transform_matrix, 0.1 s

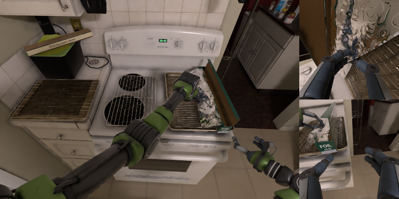R 454 -410 76, 91 -4 -42, -4 -100 -1, 76, tips 0 -47 146, 12 46 147, -12 46 147. L 737 -252 67, 52 -64 -57, -25 53 -81, 0, tips 0 7 147, 12 -4 148, -12 -4 148. Camera 113 2 702, 67 4 -74, 5 -100 0
right matrix: 0.422 -0.044 0.906 0.454 -0.023 -0.999 -0.037 -0.410 0.906 -0.005 -0.423 0.076; gripper: 0.076; thumb: 0.000 -0.047 0.146; index: 0.012 0.046 0.147; middle: -0.012 0.046 0.147
left matrix: -0.821 -0.246 0.516 0.737 -0.560 0.530 -0.637 -0.252 -0.117 -0.811 -0.573 0.067; gripper: 0.000; thumb: 0.000 0.007 0.147; index: 0.012 -0.004 0.148; middle: -0.012 -0.004 0.148

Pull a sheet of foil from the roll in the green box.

right matrix: 0.422 -0.043 0.906 0.454 -0.022 -0.999 -0.038 -0.410 0.906 -0.004 -0.422 0.076; gripper: 0.077; thumb: 0.000 -0.048 0.146
left thumb: 0.000 -0.009 0.138; index: 0.012 0.010 0.141; middle: -0.012 0.010 0.141
